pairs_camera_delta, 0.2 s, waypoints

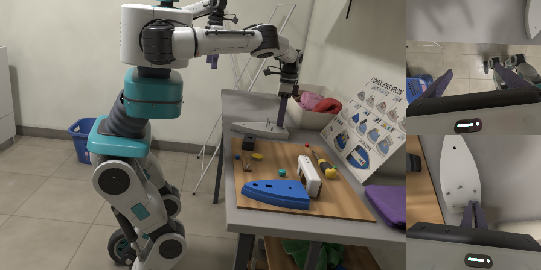R 308 -49 1336, -10 93 36, 30 -32 90, 7. L 39 -326 1515, -10 93 36, 14 37 -92, 128. Base. Camera 451, 10 -93 -36

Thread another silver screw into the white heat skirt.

R: position x=+0 y=+1 z=+0 rotation rx=-2.6 ry=+24.3 rz=+9.4 grip=-7 | L: position x=+0 y=+0 z=+0 | base forward=+0 left=+0 turn_left=+0.0
